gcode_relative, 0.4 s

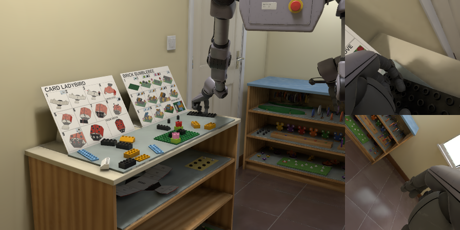R 377 -259 971, 3 -32 -95, 96 -24 11, 96, tips 15 -12 123, 26 105 124, 5 106 125, -16 106 122, -40 102 103. L 551 441 815, 0 0 -100, -57 -82 0, 14, tips 16 -26 109, 23 -67 110, 5 -43 74, -11 -40 66, -27 -38 60. Base. Camera -1496 -124 1361, 91 33 -25, 34 -94 1

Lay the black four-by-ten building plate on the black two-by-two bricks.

T2 G91 G1 X0.4 Y0.0 Z5.3 A0.0 B0.0 C0.0 S0.0
T2 M100 (thumb) 0.3 -7.9 -4.1
T2 M100 (index) -1.4 9.3 -5.0
T2 M100 (middle) 0.0 0.0 -4.6
T2 M100 (ring) 0.1 0.0 -3.9
T2 M100 (little) 0.1 0.0 -3.4
